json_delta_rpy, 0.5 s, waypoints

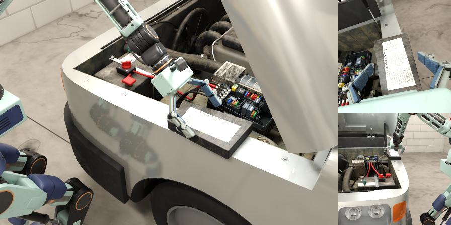R 365 -543 105, 0 -77 -64, -100 0 -1, 138. Camera -238 -823 738, 61 41 -68, 57 -82 2

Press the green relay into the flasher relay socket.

{"arm": {"position": {"x": 25.5, "y": 66.4, "z": 44.5}, "rotation": {"roll": 1.0, "pitch": 0.2, "yaw": 9.7}}}
